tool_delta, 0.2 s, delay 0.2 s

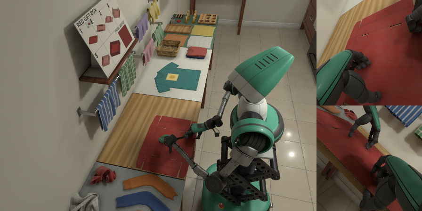R 152 1310 1058, -41 91 -2, -91 -41 -7, 27, tips 16 17 106, 16 76 108, 6 44 74, -10 40 66, -21 39 60. L -7 1286 974, 0 100 0, 29 0 -96, 70, tips 15 -4 124, 21 -90 125, 4 -90 124, -12 -92 122, -28 -93 108. Base. Camera 1303, -4 68 73, 100 6 0

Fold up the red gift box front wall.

R499504493500500500499t499501500i500500500m500500500l500500500 L499501507499500500500t500500500i500500500m500499500r500500500l500500500 B500500500
